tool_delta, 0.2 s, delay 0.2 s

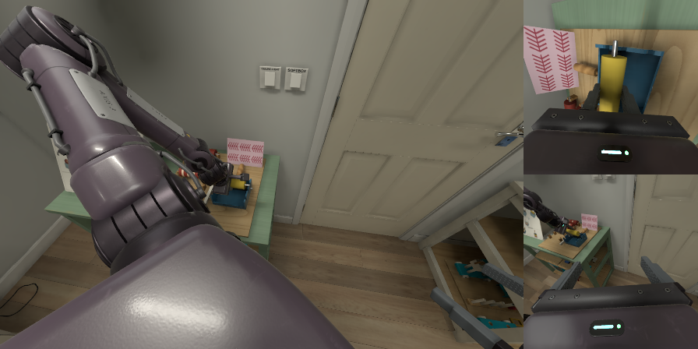R 335 346 68, -29 42 86, 95 2 31, 110. L -127 589 479, 10 86 50, -15 51 -85, 37. Base. Camera 690, 0 75 66, 100 0 0

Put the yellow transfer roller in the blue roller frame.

R500501500500500500500 L501514524500500500491 B500500500
